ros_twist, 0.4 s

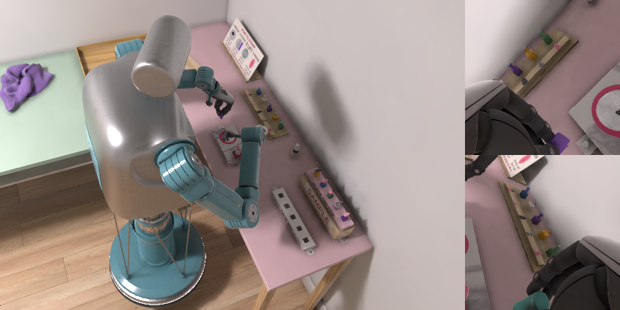R 445 11 897, 5 3 -100, 79 62 6, 14, tips 16 30 124, 24 58 125, 6 60 126. L 386 230 877, -14 2 -99, -99 4 14, 0, tips 16 -41 123, 21 -53 124, 4 -52 125. Base. Camera -157 -846 2213, 30 51 -80, 91 -40 9

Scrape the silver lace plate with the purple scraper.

right_twist: {linear: {x: 0.000, y: 0.000, z: 0.000}, angular: {x: 0.00, y: 0.00, z: 0.00}}
right_gripper: {position: 0.000}
right_thumb: {thumb_x: 0.000, thumb_y: 0.000, thumb_z: 0.000}
right_index: {index_x: 0.000, index_y: 0.000, index_z: 0.000}
right_middle: {middle_x: 0.000, middle_y: 0.000, middle_z: 0.000}
left_twist: {linear: {x: -0.022, y: -0.188, z: -0.047}, angular: {x: -0.01, y: 0.11, z: -0.16}}
left_gripper: {position: 0.000}
left_thumb: {thumb_x: 0.000, thumb_y: 0.000, thumb_z: 0.000}
left_index: {index_x: 0.000, index_y: 0.000, index_z: 0.000}
left_middle: {middle_x: 0.000, middle_y: 0.000, middle_z: 0.000}
cmd_vel: {linear: {x: 0.000, y: 0.000}, angular: {z: 0.000}}
